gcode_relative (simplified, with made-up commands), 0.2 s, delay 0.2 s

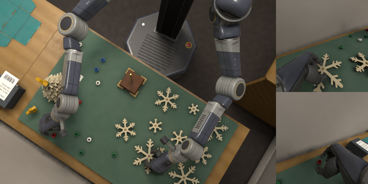R 788 -215 69, 37 21 -91, 57 -82 4, 19, tips 15 23 124, 15 71 126, 6 44 74, -10 40 66, -21 39 60. L 694 207 34, -1 -43 -90, -99 12 -4, 14, tips 14 -29 125, 15 -72 125, 6 -44 70, -10 -40 62, -21 -39 56. Base. Camera 582 96 1173, -11 -5 -99, -44 90 0

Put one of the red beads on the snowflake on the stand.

T1 G91 G1 X0.0 Y0.0 Z0.0 A0.0 B0.0 C0.0 S18.9
T2 G91 G1 X0.5 Y-0.4 Z7.3 A0.0 B0.0 C0.0 S0.0
